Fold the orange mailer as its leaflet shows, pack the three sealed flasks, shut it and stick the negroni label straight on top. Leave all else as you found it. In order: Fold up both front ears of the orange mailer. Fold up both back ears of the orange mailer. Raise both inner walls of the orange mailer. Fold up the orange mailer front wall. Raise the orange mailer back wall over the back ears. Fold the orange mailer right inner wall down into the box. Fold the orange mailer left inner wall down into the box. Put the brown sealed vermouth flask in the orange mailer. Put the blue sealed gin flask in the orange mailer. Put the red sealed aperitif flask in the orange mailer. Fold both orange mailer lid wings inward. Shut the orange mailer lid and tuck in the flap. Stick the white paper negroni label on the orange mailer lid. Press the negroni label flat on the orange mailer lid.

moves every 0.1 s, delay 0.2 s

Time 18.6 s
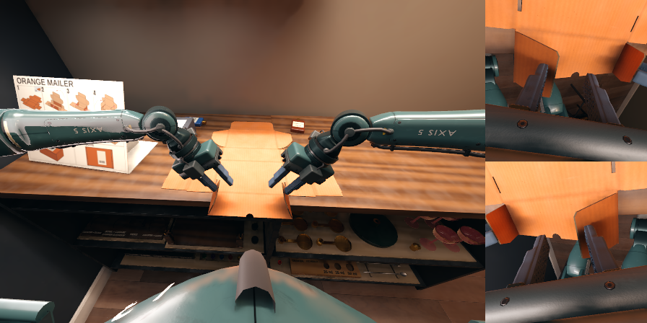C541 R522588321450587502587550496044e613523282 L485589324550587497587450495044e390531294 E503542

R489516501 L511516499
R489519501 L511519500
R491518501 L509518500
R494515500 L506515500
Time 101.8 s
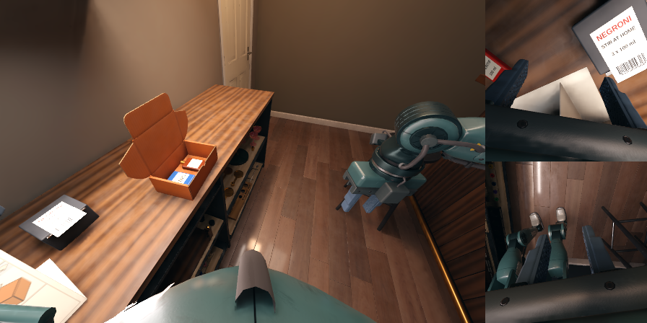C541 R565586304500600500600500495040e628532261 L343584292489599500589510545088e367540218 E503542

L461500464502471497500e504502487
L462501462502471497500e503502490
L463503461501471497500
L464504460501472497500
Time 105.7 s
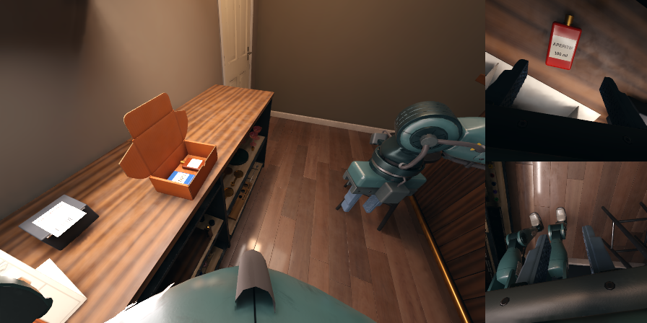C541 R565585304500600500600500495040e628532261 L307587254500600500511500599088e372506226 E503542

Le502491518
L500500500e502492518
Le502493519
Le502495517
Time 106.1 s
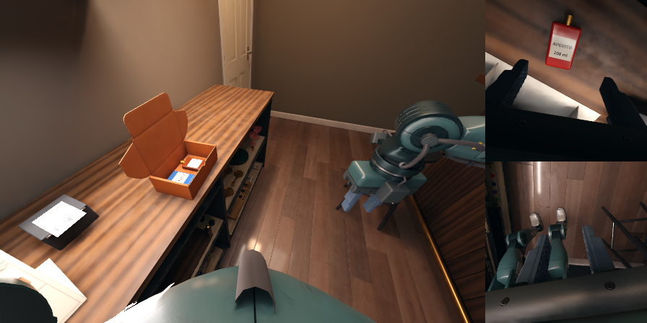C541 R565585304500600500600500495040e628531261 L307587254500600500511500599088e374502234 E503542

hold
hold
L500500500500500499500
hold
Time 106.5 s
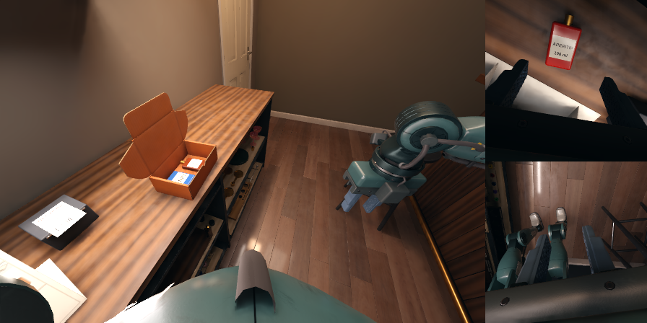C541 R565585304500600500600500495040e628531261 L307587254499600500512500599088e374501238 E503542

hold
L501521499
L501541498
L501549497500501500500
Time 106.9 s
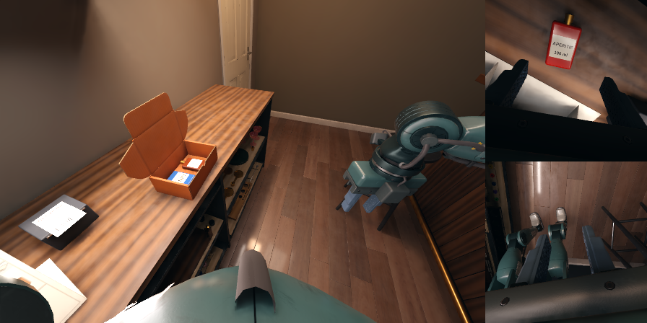C541 R565585304500600500600500495040e628531261 L307587254500600500512500599088e373503238 E503542

L501548497
L502547498
L501545499
L500538499
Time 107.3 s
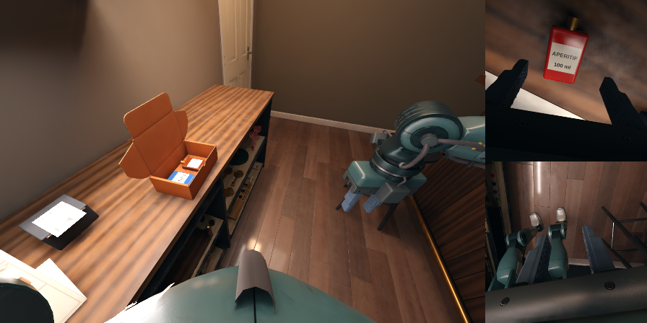C541 R565585304500600500600500495040e628531261 L308611253500600500513500599088e368514239 E503542

L500529499
L500519500
L500512500
L500506500
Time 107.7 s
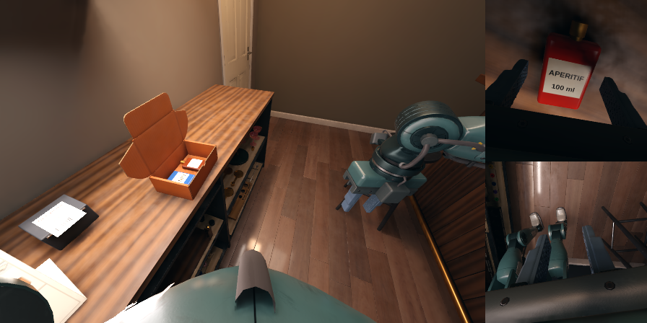C541 R565585304500600500600500495040e628531261 L308624253500600500513500599088e366524240 E503542

hold
hold
L500499500500500500473
hold
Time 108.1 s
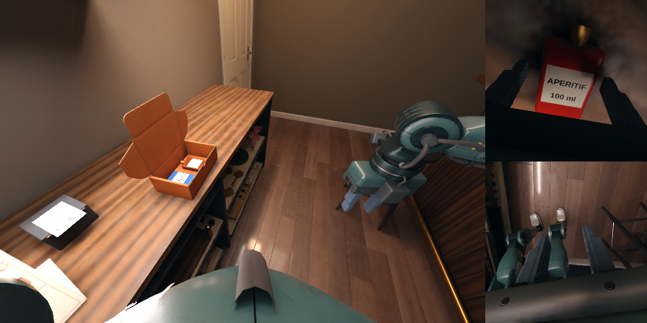C541 R565585304500600500600500495040e628531261 L308626253500600500513500599088e366525240 E503542

hold
hold
hold
hold
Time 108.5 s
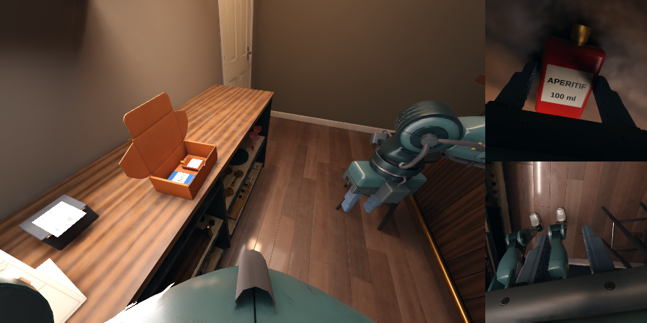C541 R565585304500600500600500495040e628531261 L308626253500600500513500599064e366525240 E503542

hold
L500500500500500500496
L500498500
L500488500
L500476500
L501462500
L503452499
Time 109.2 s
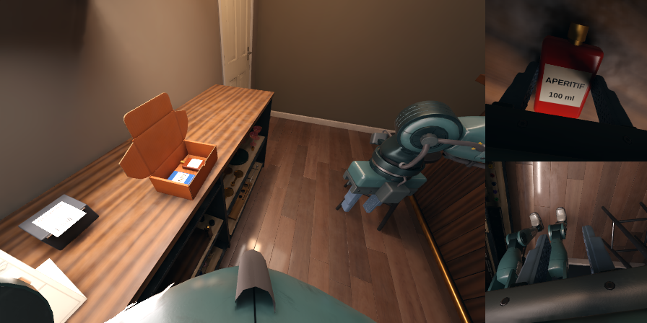C541 R565585304500600500600500495040e628531261 L308619253500600500513500599064e367521239 E503542

L503448499
L503449499500500500500
L503450499
L503453499
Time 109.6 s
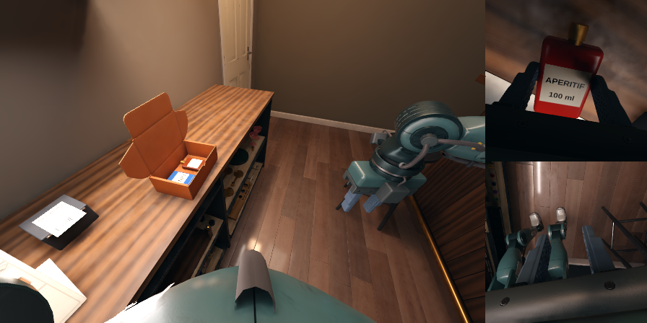C541 R565585304500600500600500495040e628531261 L309597252500600500512500599064e372505238 E503542

L502471499
L501490500
hold
hold
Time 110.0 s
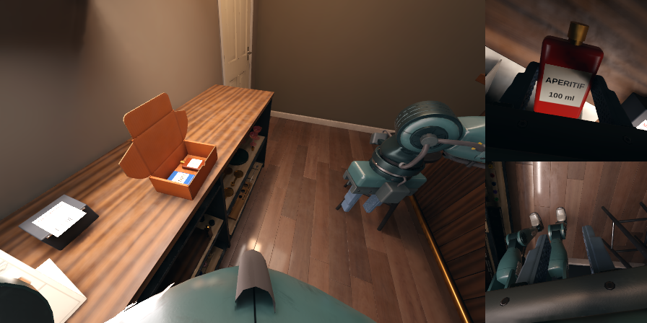C541 R565585304500600500600500495040e628531261 L310586252500600500512500599064e376498237 E503542

hold
Le499502492
Le497505484
Le497507480
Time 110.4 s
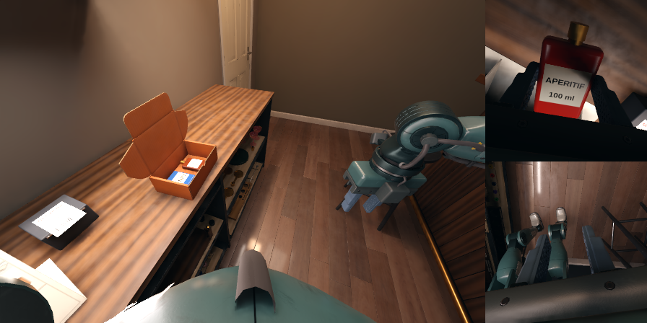C541 R565585304500600500600500495040e628531261 L310586252500600500512500599064e376498235 E503542

Le497508480
L500499500e497509480
Le497511480
Le497513481
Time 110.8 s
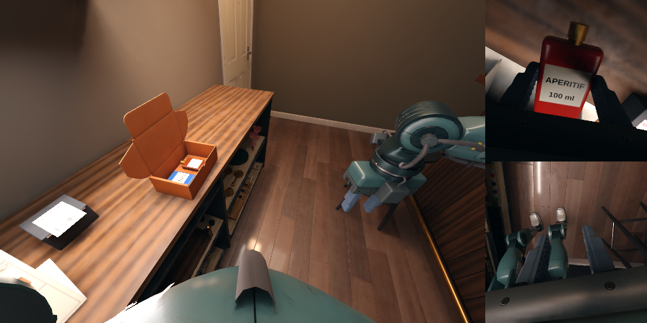C541 R565586304500600500600500495040e628531261 L310587252500600500512500599064e374502227 E503542

Le498514482
L500499500e498514483
Le498515484
Le498517485
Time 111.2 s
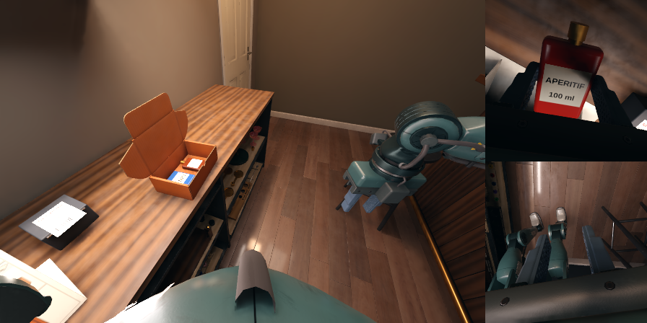C541 R565585304500600500600500495040e628531261 L310587252500600500512500599064e373508219 E503542

L500500499e498519486
Le498519487
Le498520488
L500499500e498521490
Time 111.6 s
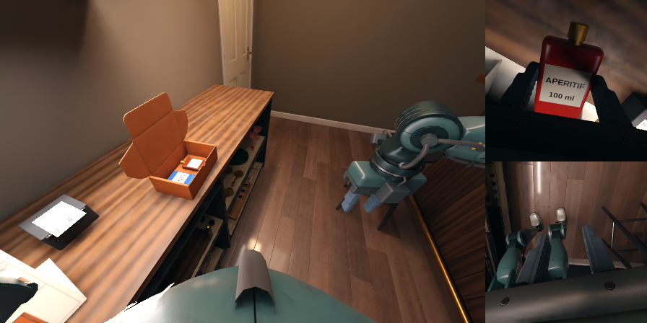C541 R565585304500600500600500495040e628531261 L310587252500600500512500599064e372516212 E503542

Le498522492
Le498523493
Le499522494
L500500499e500521495
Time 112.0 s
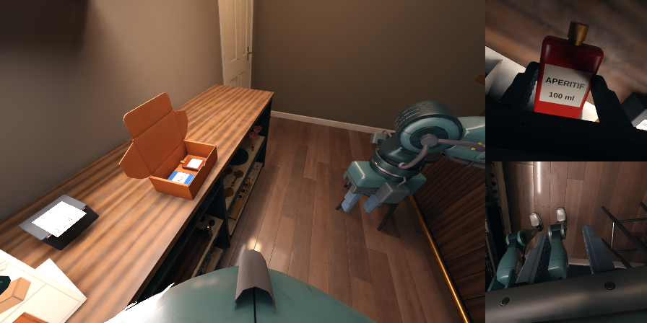C541 R565586304500600500600500495040e628531261 L310587252500600500512500599064e371526209 E503542

Le500522497
L500499500500500500500e499523499
L500499500e498523500
Le500522501
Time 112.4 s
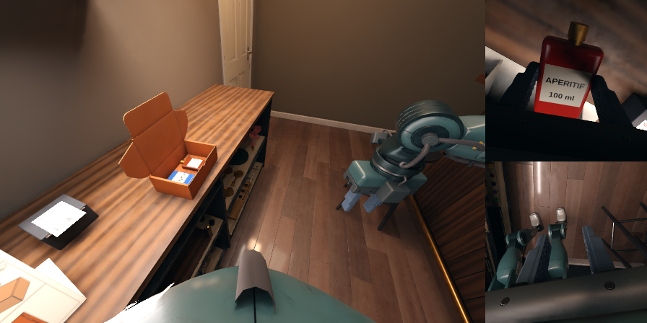C541 R565585304500600500600500495040e628531261 L310586252500600500512500599064e370535207 E503542

L500500500e500520503
Le500516503
hold
hold
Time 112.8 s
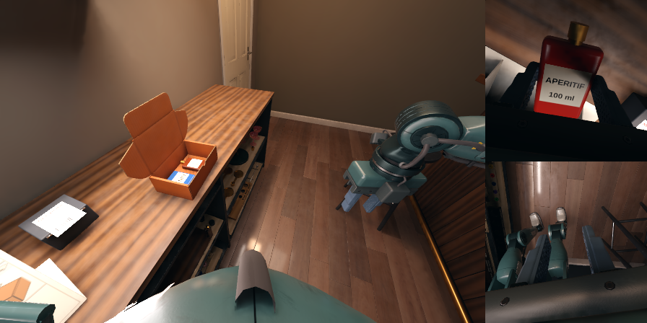C541 R565585304500600500600500495040e628531261 L310587252500600500512500599064e370544208 E503542

hold
L514499518500512500500
L529498536500524500500
L536497543500528500500
L537498542500528500500e498502507
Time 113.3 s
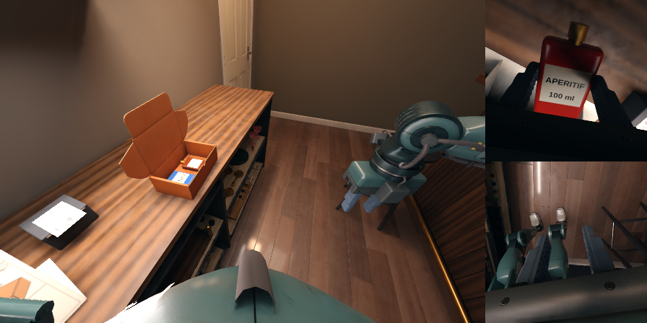C541 R565585304500600500600500495040e628531261 L314587258500600500525500597064e370543209 E503542

L537498540500529500500e497503510
L538497539501529500500
L540496537500529499500
L542495536500529499500
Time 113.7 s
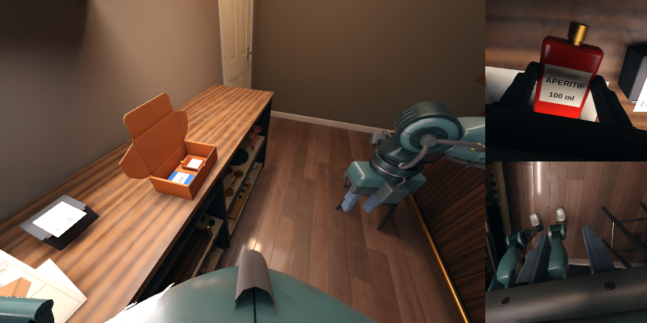C541 R565586304500600500600500495040e628531261 L330586276500600500564500577064e369544213 E503542

L543495534500530500500
L544495532501530500500e496500517
L545495529501530500500e496501519
L546495527500530500500
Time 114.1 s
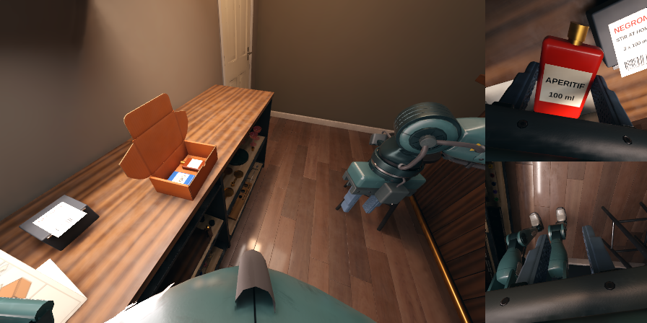C541 R565586304500600500600500495040e628531261 L349584291500600500591500541064e366542220 E503542

L548494524500530500500
L550494522500530499500
L551494519500529499500
L551494516500529500500
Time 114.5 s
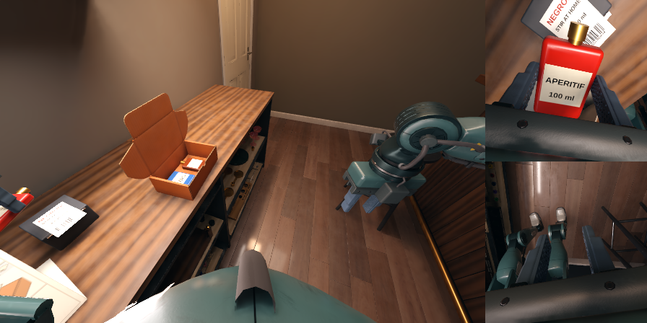C541 R565586304500600500600500495040e628531261 L369582303500600500600500496064e365540230 E503542

L552494515500530500500
L553495514500531500500
L553496513500531500500
L552497512500531499500
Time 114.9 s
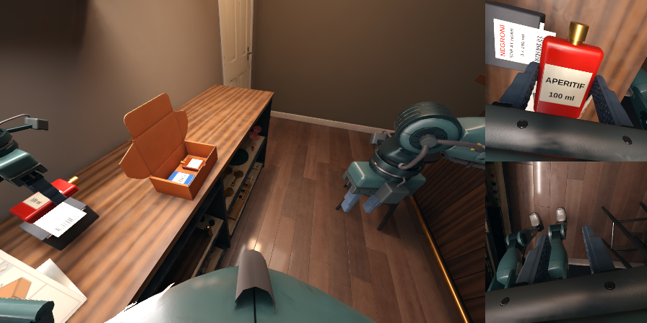C541 R565586304500600500600500495040e628531261 L392579310500600500588500452064e365538243 E503542

L552499513500532499500
L552501515500533500500e513491544
L550504520500535500500
L547506525501535499500
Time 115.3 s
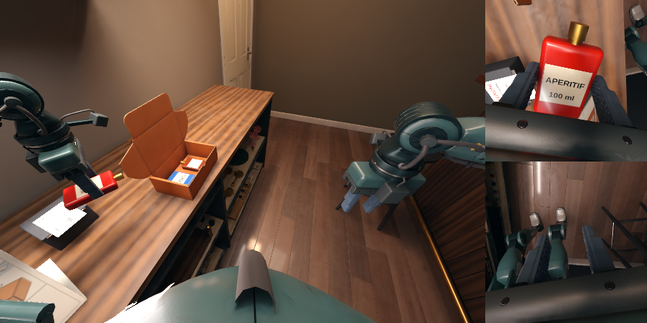C541 R565586304500600500600500495040e628531261 L415579316500600500555499416064e369535262 E503542

L542510531501535499500
L536512535501534500500
L527512532501528500500
L518509525500521500500
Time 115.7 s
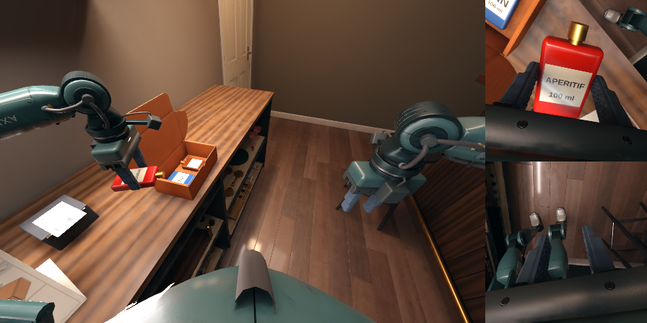C541 R565585304500600500600500495040e628531261 L437583330500600499497499400064e379533282 E503542

L508505514500511500500
L502501504
L500499500501500500500
hold
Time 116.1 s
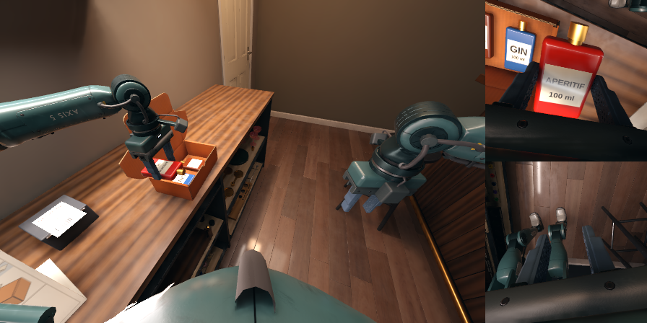C541 R565586304500600500600500495040e628531261 L442586337500600499477499403064e385534289 E503542

hold
B501499502
B502496505
B503494508
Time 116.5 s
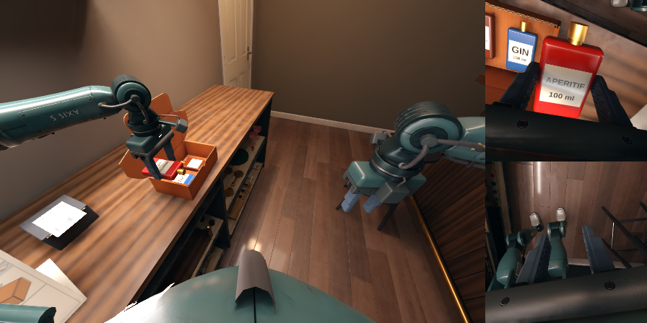C541 R565585304500600500600500495040e628531261 L442585337500600500477500403064e385534289 E503542

B504491512
B505489516
B505487519
L500500500 B506484522
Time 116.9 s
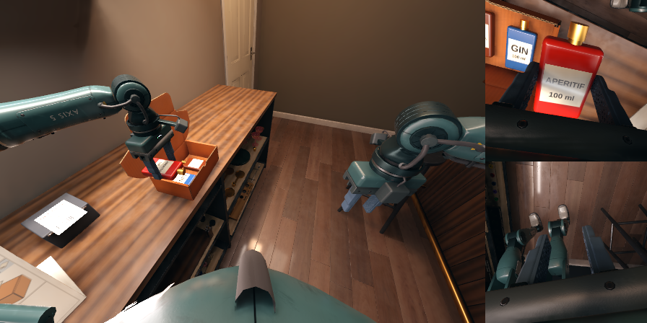C541 R565585304500600500600500495040e628531261 L442585337500600500477500403064e385534289 E503542

B508482525
B509480528
B510478531
B511476534
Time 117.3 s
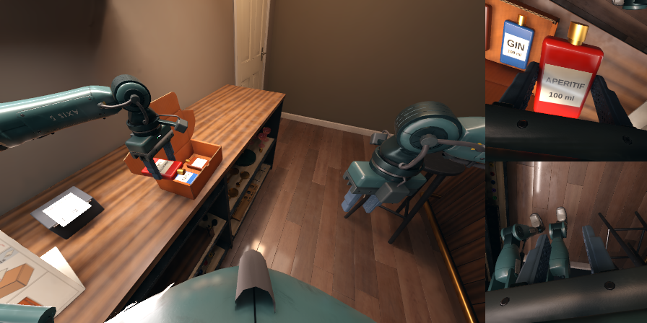C541 R565585304500600500600500495040e628531263 L442585337500600500478500403064e385534288 E503542

B512474537
B513472540
B514471542
B514469544
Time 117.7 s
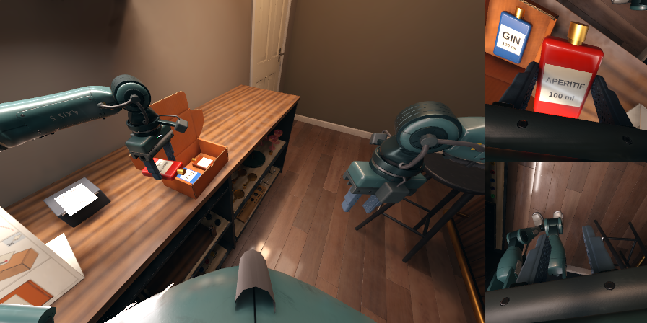C541 R565585304500600500600500495040e629531264 L442586337500600500478500403064e385534287 E503542

B515468546
B516467548
B516465549
B517464551
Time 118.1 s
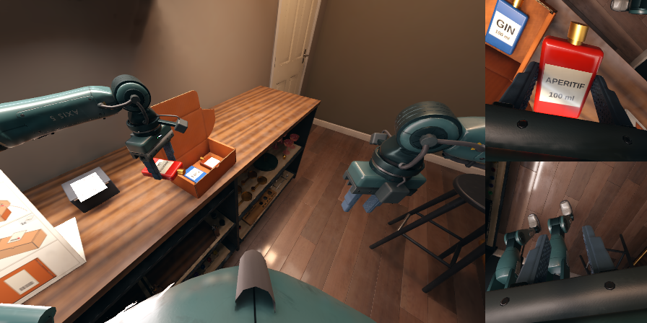C541 R565585304500600500600500495040e629531265 L442585337500600500478500403064e385534287 E503542

B518463552
B518463553
B518463554
B518462555
